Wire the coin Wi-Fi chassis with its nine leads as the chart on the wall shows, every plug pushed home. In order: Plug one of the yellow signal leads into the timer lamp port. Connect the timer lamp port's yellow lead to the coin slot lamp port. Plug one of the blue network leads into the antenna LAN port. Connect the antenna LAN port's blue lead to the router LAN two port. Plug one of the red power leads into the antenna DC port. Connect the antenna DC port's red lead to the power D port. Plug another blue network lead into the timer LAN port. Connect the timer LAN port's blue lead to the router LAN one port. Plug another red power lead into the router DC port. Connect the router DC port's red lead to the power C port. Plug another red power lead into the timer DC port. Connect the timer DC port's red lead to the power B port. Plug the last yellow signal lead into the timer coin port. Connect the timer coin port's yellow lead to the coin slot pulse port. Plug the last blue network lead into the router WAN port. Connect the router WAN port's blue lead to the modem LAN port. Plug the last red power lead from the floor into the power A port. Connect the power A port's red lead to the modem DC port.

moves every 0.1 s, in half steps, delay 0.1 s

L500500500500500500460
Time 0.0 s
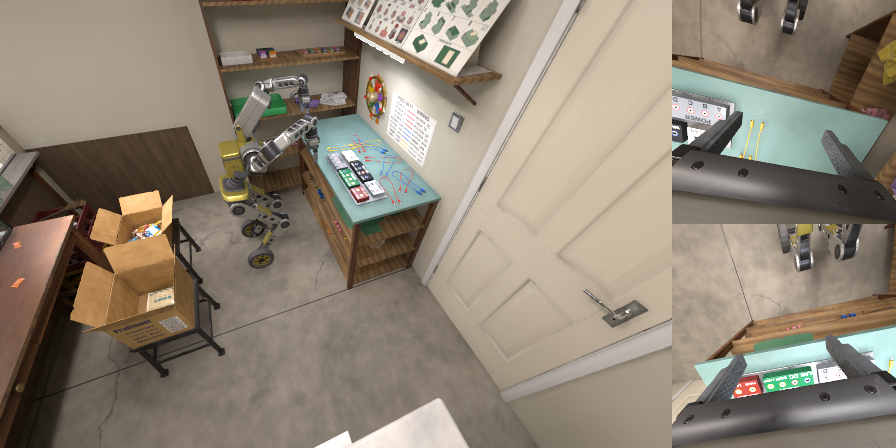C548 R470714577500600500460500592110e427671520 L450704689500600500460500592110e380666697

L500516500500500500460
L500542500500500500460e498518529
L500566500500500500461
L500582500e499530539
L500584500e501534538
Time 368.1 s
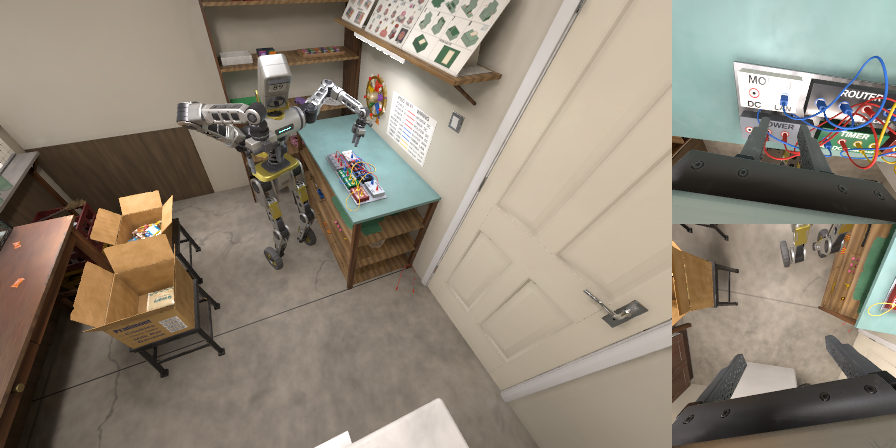C548 R434658470500600500570500572110e365615488 L535731647482598495526500403040e488658686

L485404478503558480500e463498509
L486428480500562489500
L489450481498564494500
L489462481497564497500
L489470483497564499500
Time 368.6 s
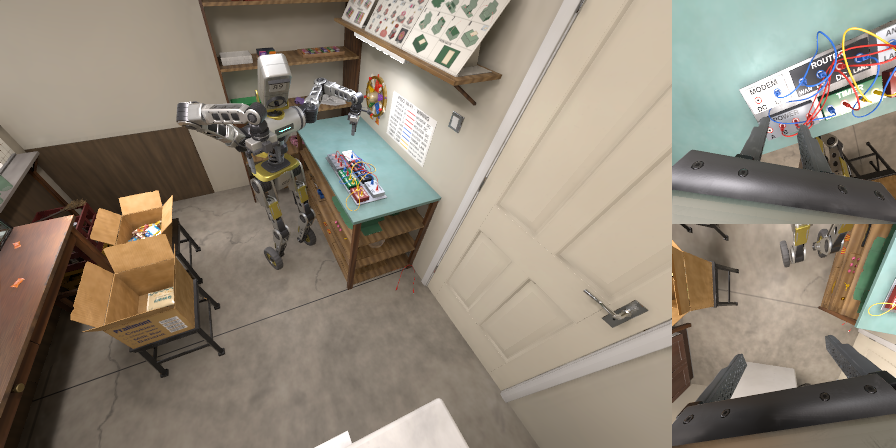C548 R434658470500600500570500572110e365615488 L532710642498600501470500405040e479657688

L491478486499564498500e503514501
L491484486500564500500
L491486488498564501500
L493488488498562501500
L491490488500562500500
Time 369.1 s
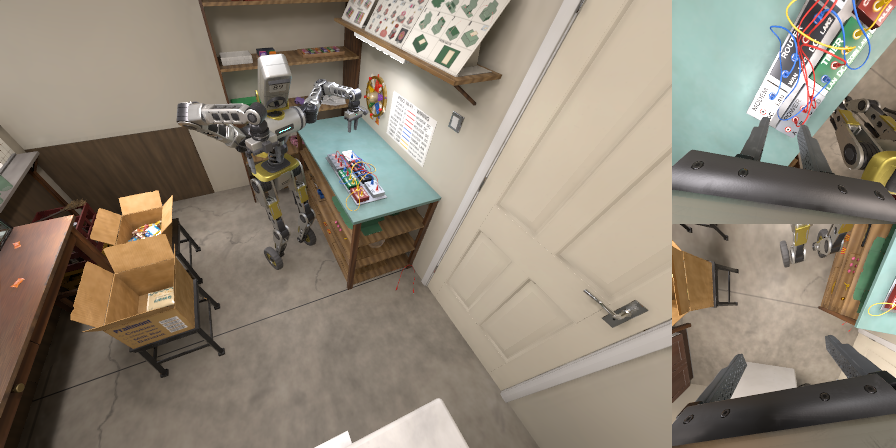C548 R434658470500600500570500572110e365615488 L530704638500600500421500439040e479659688

L491492488500564500500e508512499
L493494488500564500500e510512498
L494494489500562500500e504496499
L492494490500562500500e499486498
L491496488498564501500
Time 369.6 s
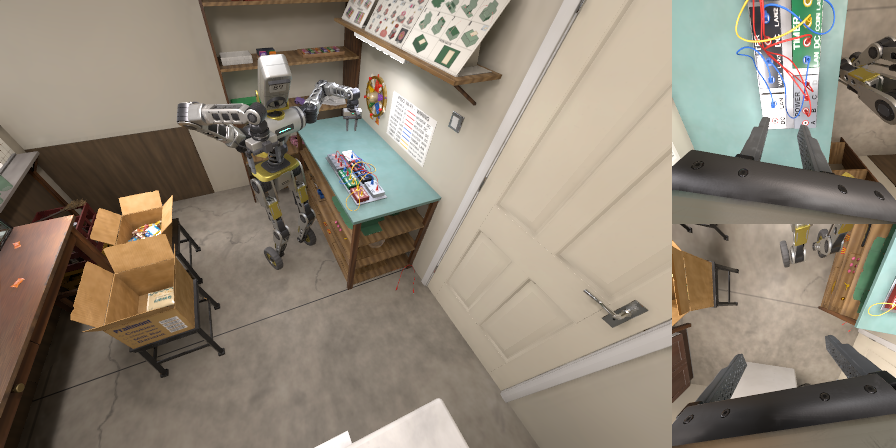C548 R434658470500600500570500572110e365615488 L528702635501600501400501495040e481660688

L493496488498564501500
L494494489500562500500
L492496490502562499500e503486497
L492496490500562500500
L492496490501558502500
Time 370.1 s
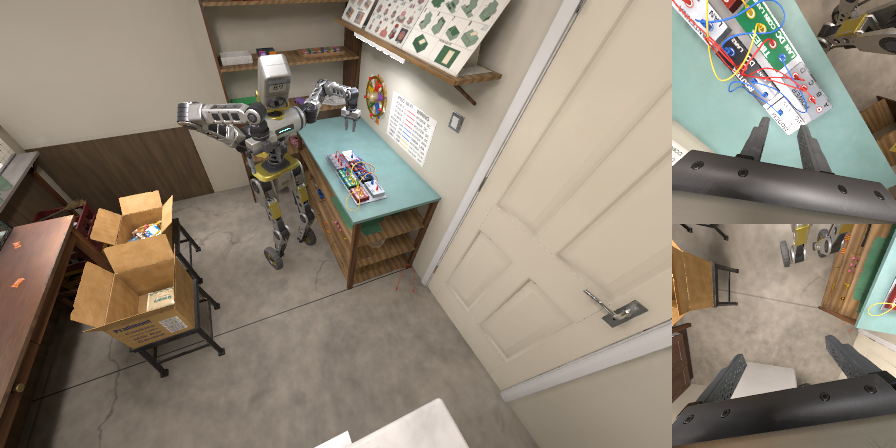C548 R434658470500600500570500572110e365615488 L525701632501600500416500554040e481659688

L495496491500550500500
L497498493500542500500
L498498494500528500500
L499498498500512500500
hold
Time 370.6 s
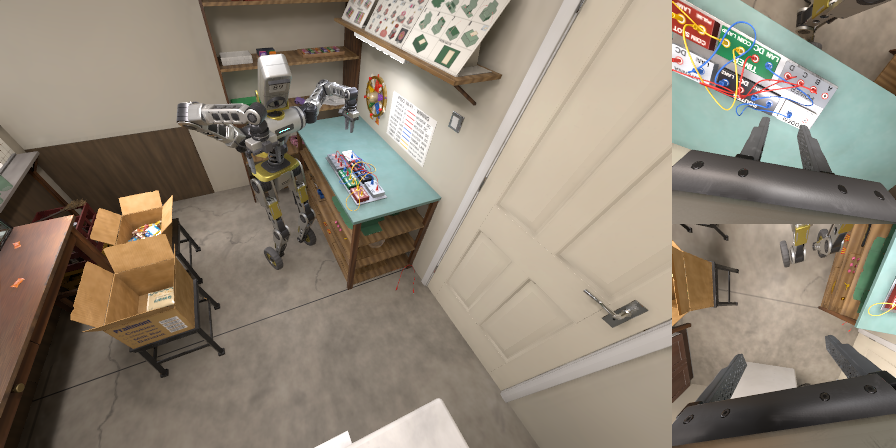C548 R434658470500600500570500572110e365615488 L524700630500600500442500581040e483659688

hold
B500500499
B500500493
B500500480
L499500498 B500500465
R497500499 B500500453
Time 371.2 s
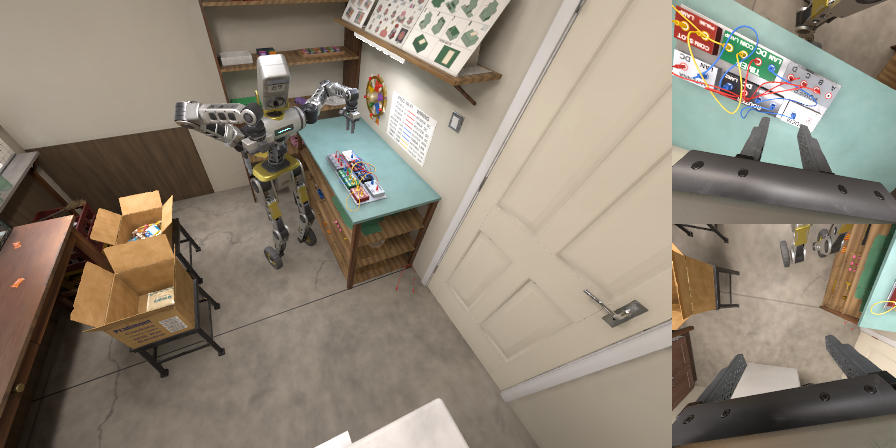C548 R429658469500600500573500569110e362615489 L526700626500600500445500584040e486659686

L499500498 B500500443
B500500435
B500500430
R498500501 B500500429
B500500430
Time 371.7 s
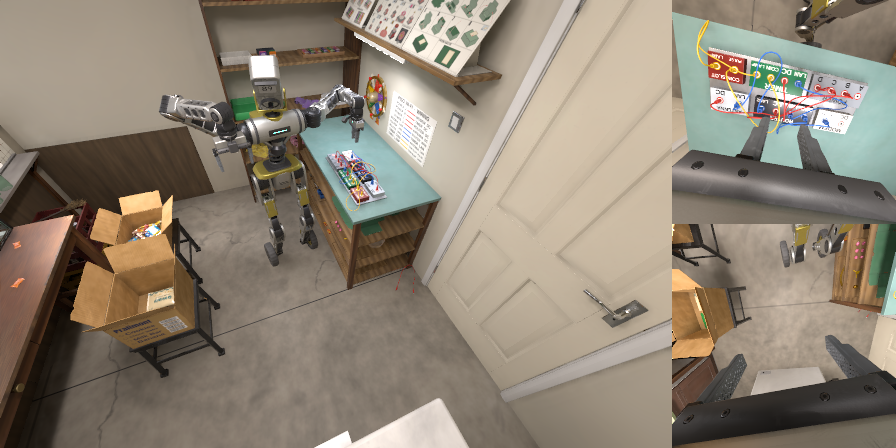C548 R401658470500600500587500549110e342615504 L533700598500600500467500594040e507659667

L500500500 B500500434
B500500441
R502500499 B500500450
B500500462
B500500476
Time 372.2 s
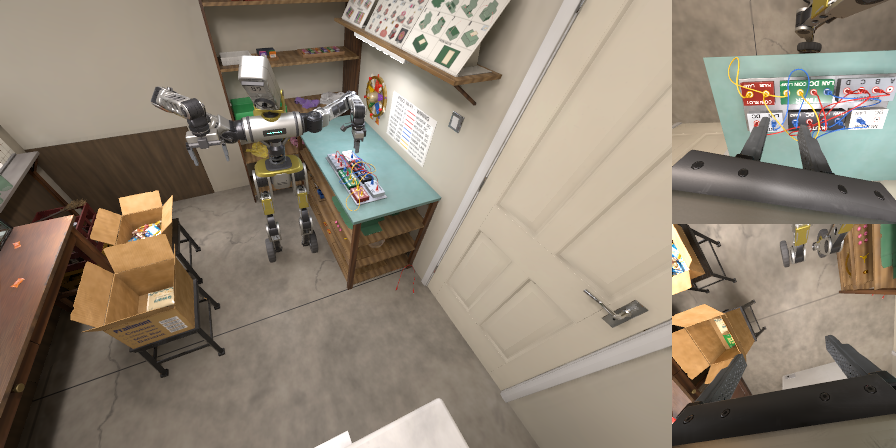C548 R375658476501600500596500528110e324616524 L532700572500600500489500599040e524659643

R502500499 L501500502 B500500490
B504500498
R502500499 B512500501
B521500501
B530500500
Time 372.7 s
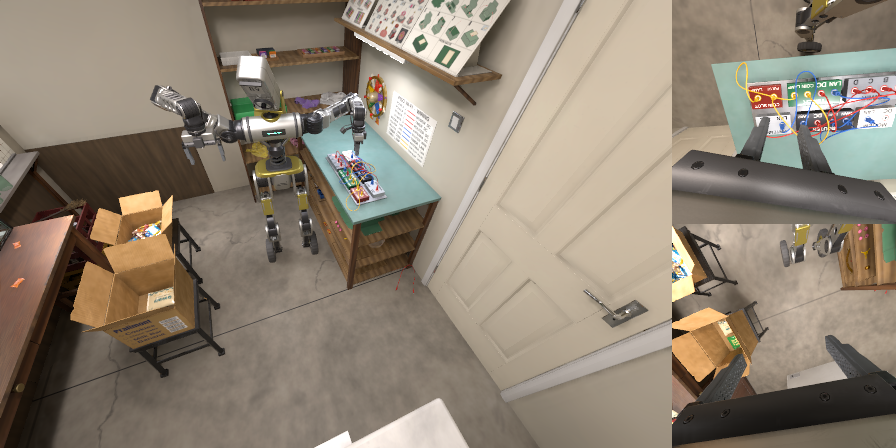C548 R373658475500600500597500526110e323615526 L533700566500600500492500600040e527659637

B539500500
B546500500
B552500500
B557500500
B561500501
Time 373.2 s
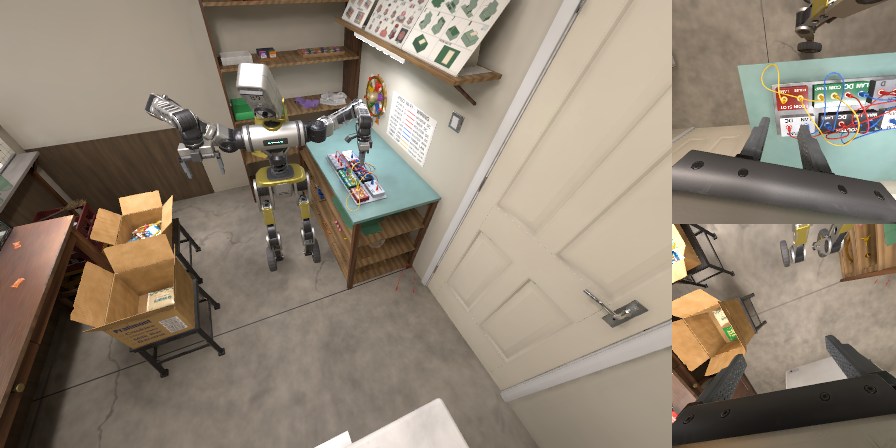C548 R380658447500600500597500526110e330615498 L540700539500600500492500600040e534659609

B565500501
B567500500
B568500500
B568500500
B566500501
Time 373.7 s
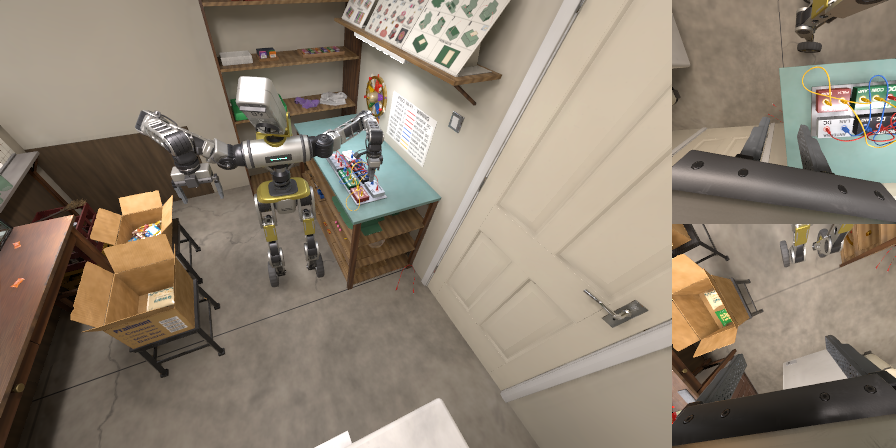C548 R389658415500600500597500526110e338615469 L549700506500600500492500600040e542659580

B563500501
B559500500
B554500500
B548500501
B541500501
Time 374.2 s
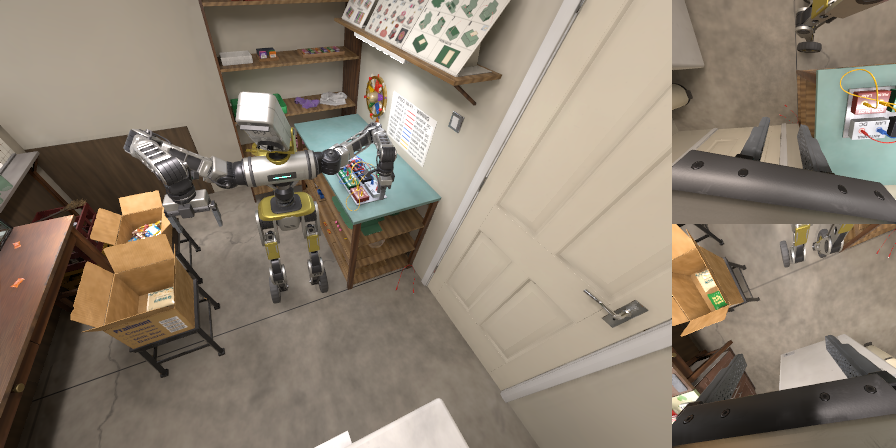C548 R397658382500600500597500526110e347615436 L557700474500600500492500600040e550659547

B533500500
B524500500
B516500500
B507500500
B503500503
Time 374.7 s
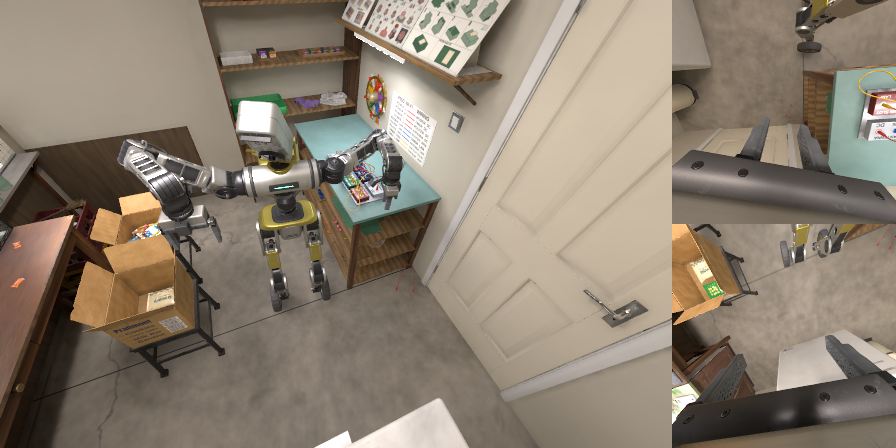C548 R401658368500600500597500526110e351615419 L561700460500600500491500600040e555659531

B505500509
B511500516
L501502497 B516500524
R503502497 L502502499 B520501531
B525501538
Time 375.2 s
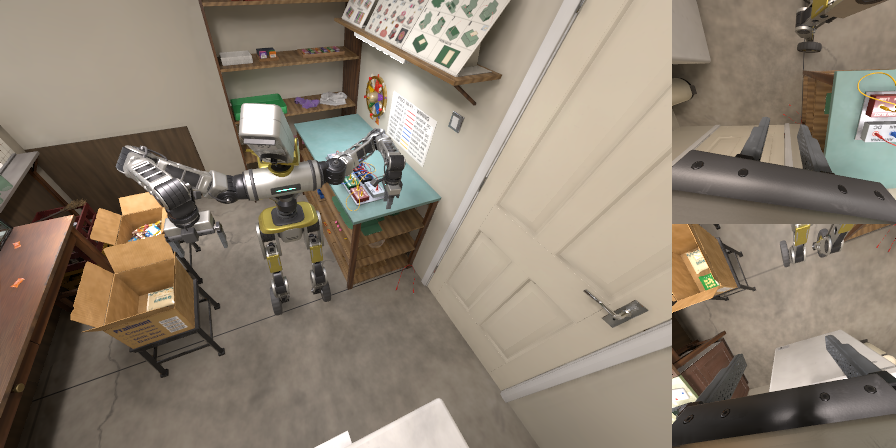C548 R409658361500600500595500532110e355615411 L563700462500600500486500599040e553659532

B529501545
R501500497 B532501551
L500500500 B536502556
B539502561
R504500499 B542503566
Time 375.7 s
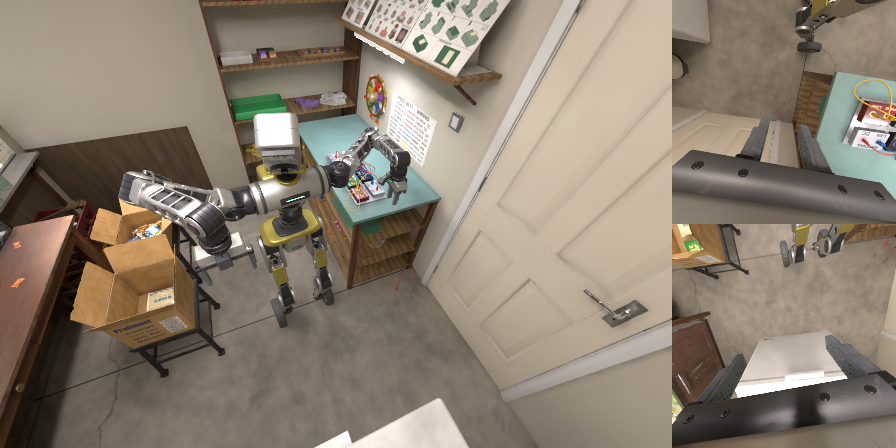C548 R438658340500600500587500549110e374615380 L570700469501600500467500594040e547659535

B544503571
B547503574
B549503577
B550504579
B551504580
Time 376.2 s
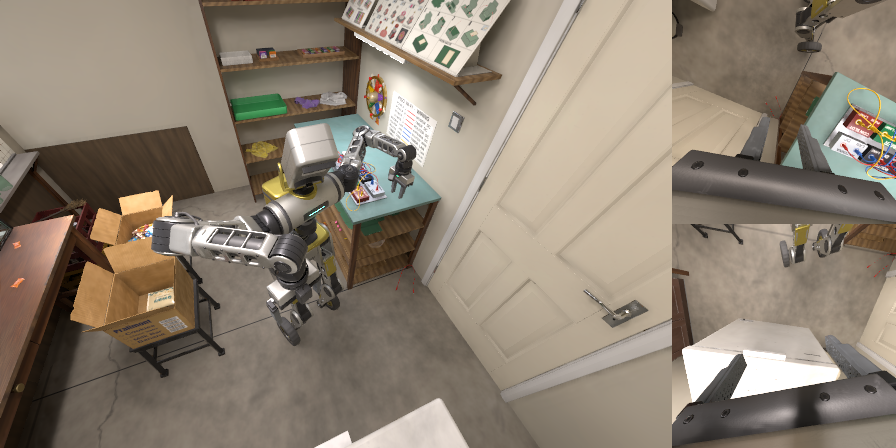C548 R487658319500600500570500572110e413615341 L577700480501600500442500581040e536659538

B551504581
B551504582
B551504581
B551504580
B550504578
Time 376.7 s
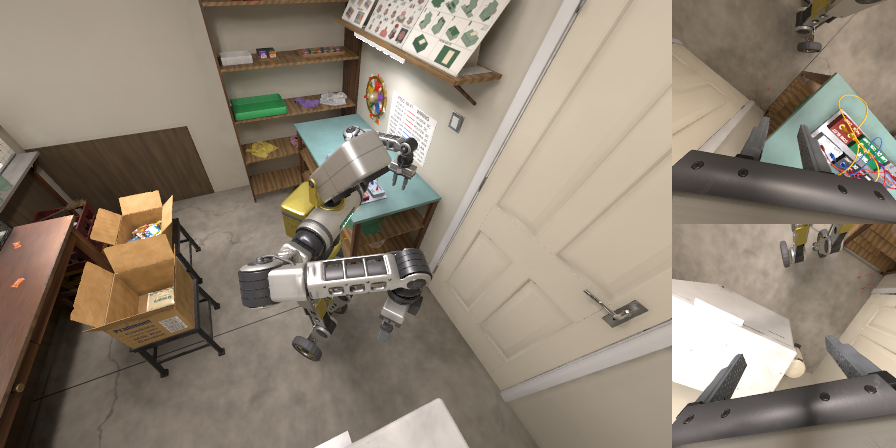C548 R545658314500600500544500590110e469615312 L581700495500600500419500559040e524659537

B548503576
B545503572
L498500501 B543503568
B540502564
B537502560
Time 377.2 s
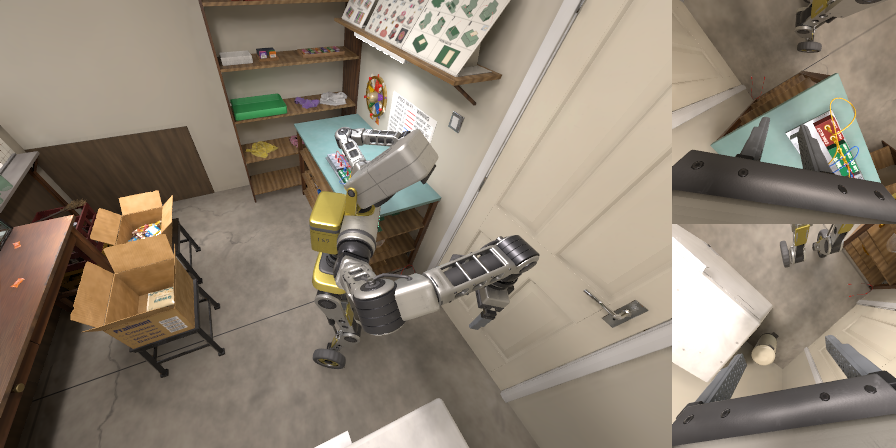C548 R597658325500600500517500599110e525615301 L580700508500600500406500534040e514659533

B534502554
B531501548
R498500501 B527501541
B522501535
L500500500 B517500528
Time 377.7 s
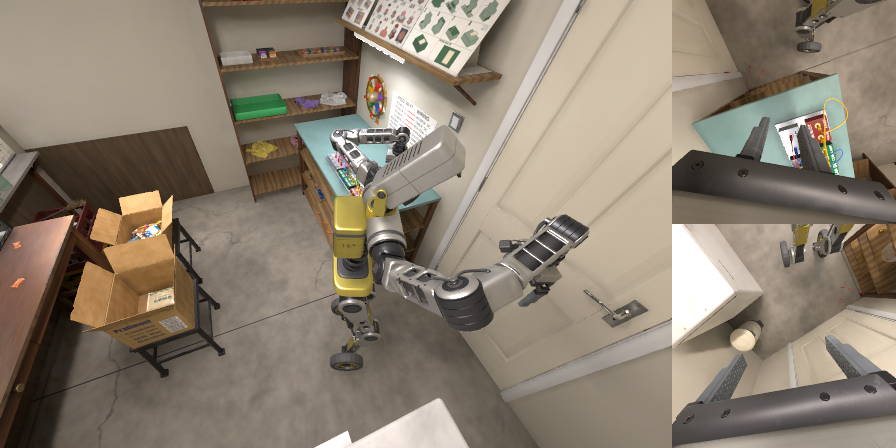C548 R629658340500600500498500600110e565615303 L578700517500600500401500516040e508659528

R497498499 L500500500 B513500521
B508500513
R499500498 L502500499 B504500506
B506500501
R497500499 B515500500
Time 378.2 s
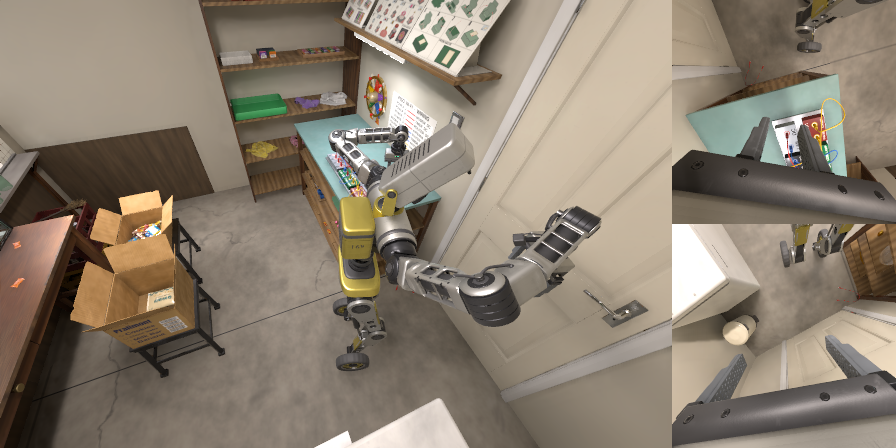C548 R638658346500600500493500600110e579615306 L577700520500600500401500510040e507659527

B528500500
B541500500
B551500500
B557500500
B560500500
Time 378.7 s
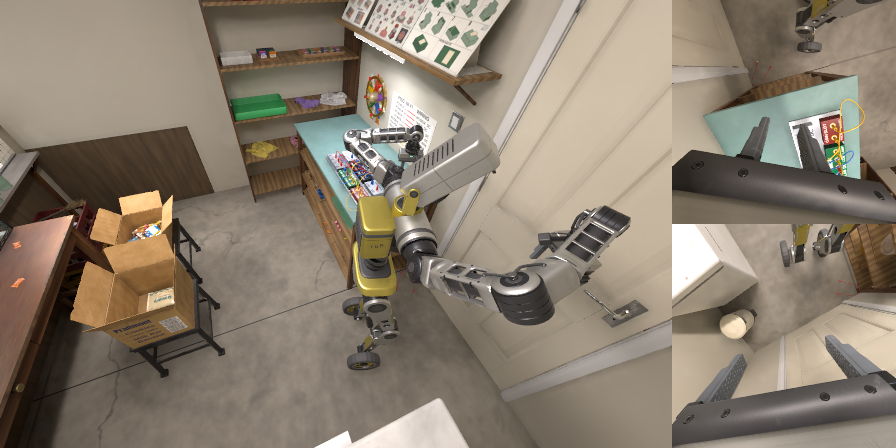C548 R657658347500600500493500600110e595615307 L597700521500600500401500510040e524659528

L500500500 B562500500
B560500500
B555500500
B548500500
B539500500
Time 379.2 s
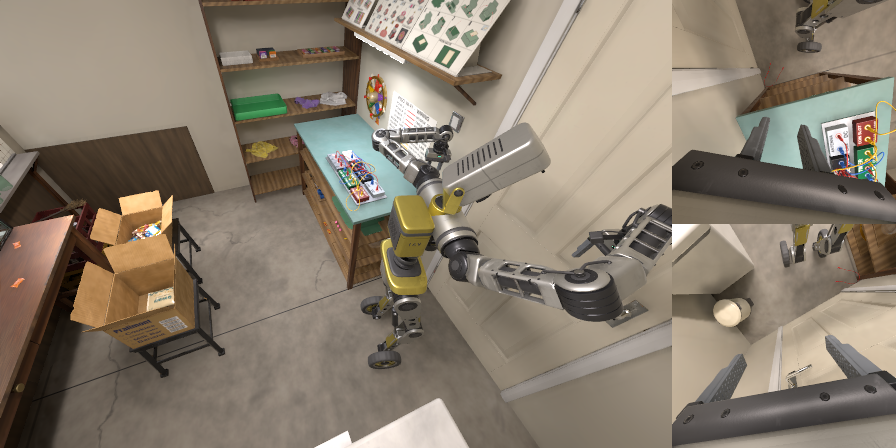C548 R693658349500600500493500600110e634615310 L633700523500600500401500510040e562659531

B528500500
B515500500
hold
hold
hold
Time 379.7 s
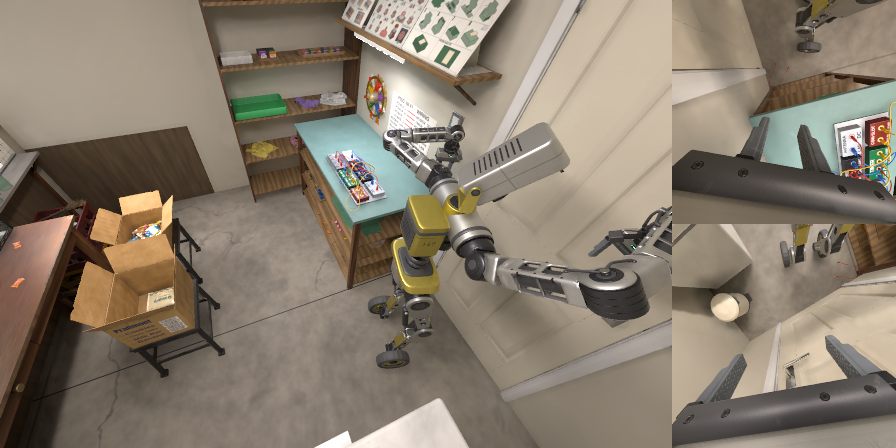C548 R701658350500600500493500600110e642615310 L641700524500600500401500510040e570659531

hold
hold
hold
hold
L504530494500504500500
L508564488500506500500
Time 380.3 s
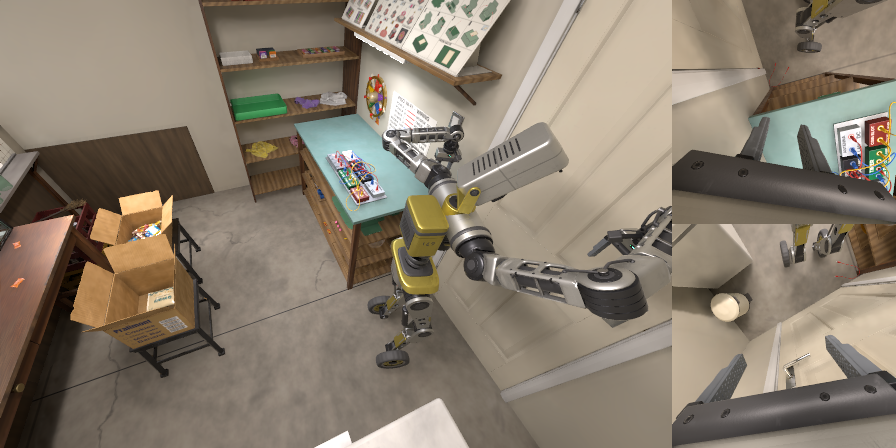C548 R700658350500600500493500600110e641615310 L640700524500600500401500510040e570659531

L509588484500508500500
L510602481500510500500
L513610478500510500500e530502519
L513612478500510500500e541506525
L513614478499512498500e553510527
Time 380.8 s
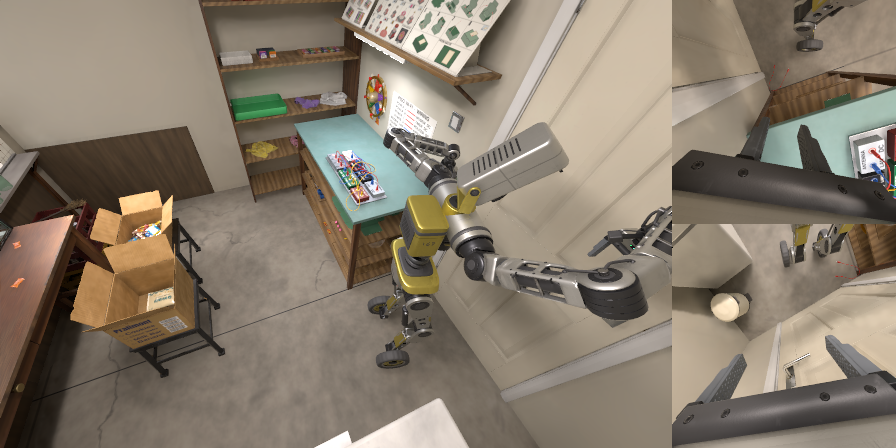C548 R700658350500600500493500600110e641615310 L643725519499600500402499518040e574658534

L511614479499512498500
L510614481501510497500
L506616483502508499500
L505616483500508500500
L503616484500508500500
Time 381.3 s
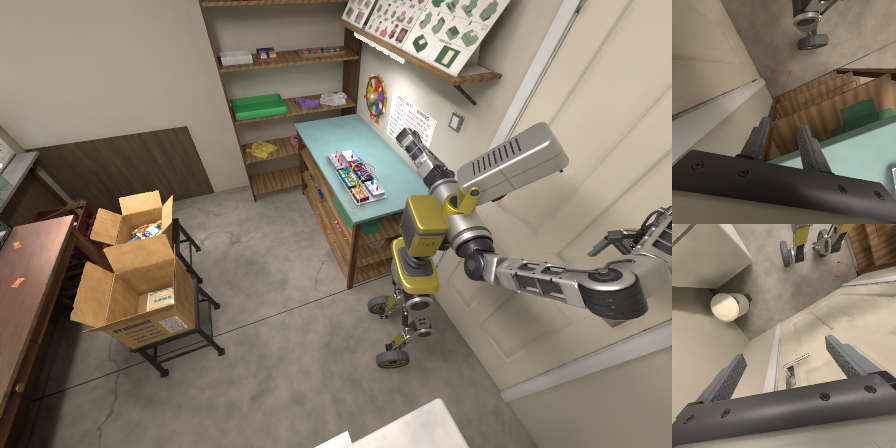C548 R700658350500600500493500600110e641615310 L646757514500600500404500528040e593663542

L497616486500506500500
L493616488499506498500
L492614490
L488614492500502500500e579568483
L486616492500502500500
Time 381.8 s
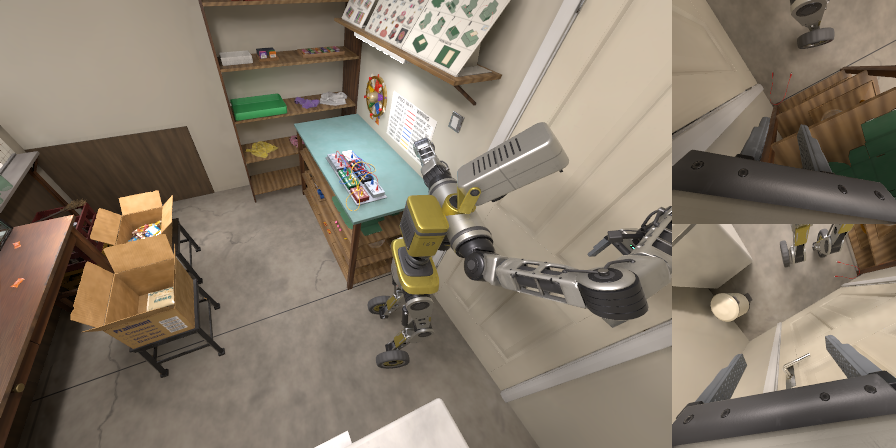C548 R700658350500600500493500600110e641615310 L645790510500600500406500534040e617678544

L485614495
L481614494500502500500e527588462
L481614494e516592456
L479614495e512592446
L480612497e507590438
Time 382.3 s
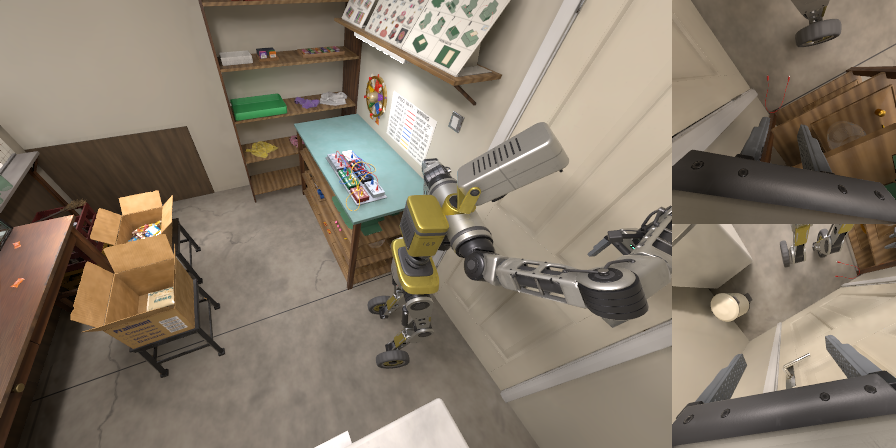C548 R700658350500600500493500600110e641615310 L640823508500600500407500535040e630701534

L480608499e496588433
L482598498e492582426
L485580499
L490562502
L497534503
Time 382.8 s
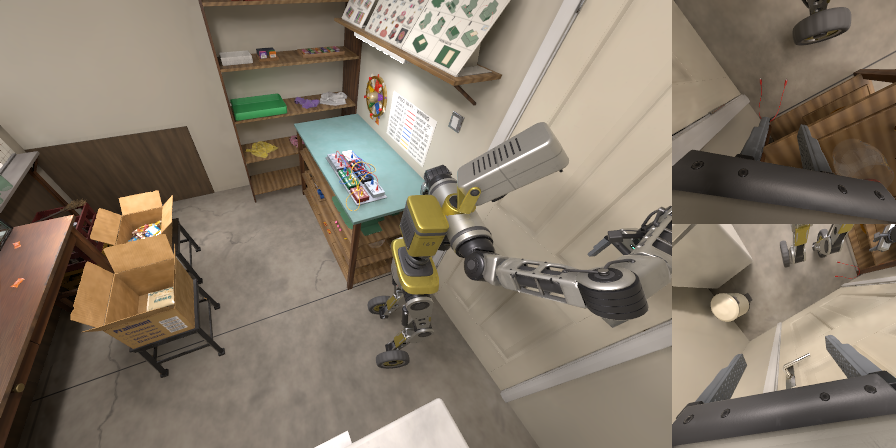C548 R700658350500600500493500600110e641615310 L635851507500600499406500535040e630724514

hold
hold
hold
hold
R500508500e500508500 L500508500e498508501
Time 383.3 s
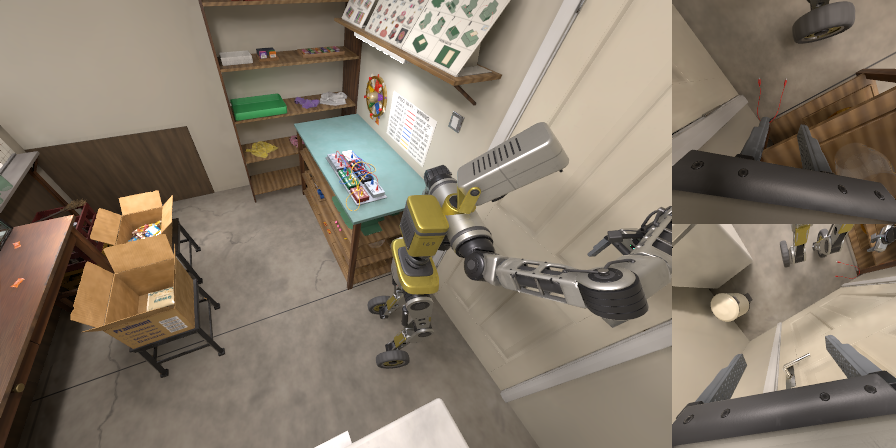C548 R700658350500600500493500600110e641615310 L634855507500600500407500535040e630728508

R500520500e500520500 L500520500e498520501
R500532500e500532500 L500532500e499532503
R500542500e500540500 L501542502e500542496
R500550500e501544497 L501552502e506552481
R500548500e501544497 L501550497e506550481
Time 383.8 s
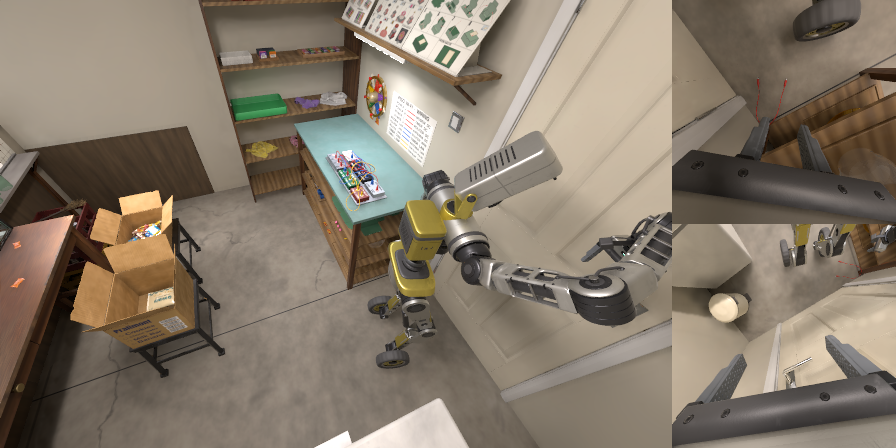C548 R700666350500600500493500600110e641622310 L634864507500600500406500535040e630735508

R500544500e500540500 L502542499e502542495
R500540500e500540500 L500540500e500540500
R500538500e500540500 L500540500e500540500
R500538500e500540500 L500540500e500540500
R500540500e500540500 L500540500e499540503
